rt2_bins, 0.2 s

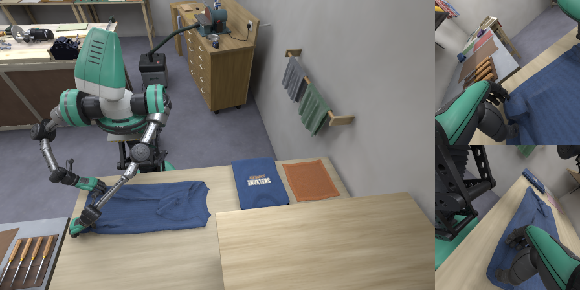R 311 -194 18, 1 2 -100, 0 100 2, 54, tips 15 12 125, 21 81 125, 4 81 125, -13 82 122, -27 84 109. L 529 -198 19, 0 -2 -100, 0 100 -2, 54, tips 15 -12 124, 21 -81 125, 5 -82 125, -13 -82 122, -28 -84 110. Base. Camera 974 388 1126, -63 10 -77, 13 99 2

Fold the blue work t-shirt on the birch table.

0 128 128 128 128 128 128 116 127 129 128 128 127 128 128 127 128 128 125 128 128 125 128 128 128 128 128 128 128 117 127 126 128 128 129 128 128 129 128 128 131 128 128 131 128 128 128 128
